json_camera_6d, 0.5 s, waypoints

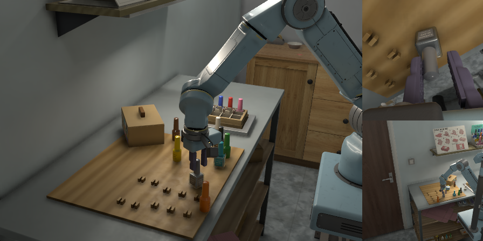R 37 121 1100, -2 91 41, 79 -24 56, 28. Base. Camera 634, 2 -91 -41
{"arm": {"position": [0.037, 0.121, 1.100], "rotation": [-0.612, -0.335, 0.716, 0.790, -0.238, 0.565], "gripper": 0.028}, "base": [0.000, 0.000, 0.000]}

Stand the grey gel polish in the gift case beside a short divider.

{"arm": {"position": [0.037, 0.122, 1.101], "rotation": [-0.613, -0.335, 0.715, 0.790, -0.239, 0.565], "gripper": 0.000}, "base": [0.000, 0.000, 0.000]}
